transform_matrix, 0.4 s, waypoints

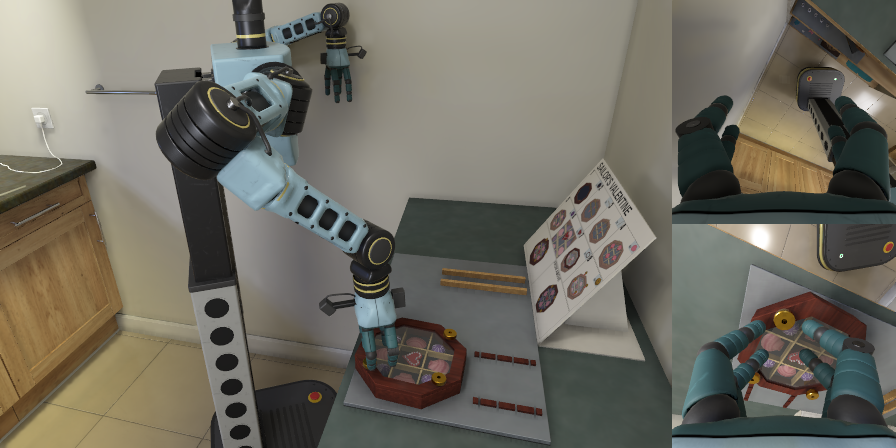R 178 -446 80, 8 -2 -100, 14 99 -1, 37, tips 18 -27 131, 19 26 131, -19 26 131, -19 -26 131. L 321 359 376, 0 0 -100, 0 -100 0, 106, tips 19 61 131, 19 -61 131, -19 -61 131, -19 61 131. Base. Camera -32 -1072 662, 20 87 -44, 97 -24 -4
right matrix: -0.986 0.144 0.079 0.178 0.143 0.990 -0.018 -0.446 -0.081 -0.007 -0.997 0.080; gripper: 0.037; thumb: 0.018 -0.027 0.131; index: 0.019 0.026 0.131; middle: -0.019 0.026 0.131; ring: -0.019 -0.026 0.131
left matrix: 1.000 0.003 -0.003 0.321 0.003 -1.000 0.004 0.359 -0.003 -0.004 -1.000 0.376; gripper: 0.106; thumb: 0.019 0.061 0.131; index: 0.019 -0.061 0.131; middle: -0.019 -0.061 0.131; ring: -0.019 0.061 0.131
base: 0.000 0.000 0.000

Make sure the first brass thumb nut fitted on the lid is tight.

right matrix: -0.996 -0.021 0.083 0.203 -0.021 1.000 0.004 -0.439 -0.083 0.002 -0.997 0.087; gripper: 0.026; thumb: 0.018 -0.021 0.130; index: 0.019 0.018 0.130; middle: -0.019 0.017 0.129; ring: -0.019 -0.017 0.129
left matrix: 1.000 0.003 -0.003 0.321 0.003 -1.000 0.002 0.359 -0.003 -0.002 -1.000 0.376
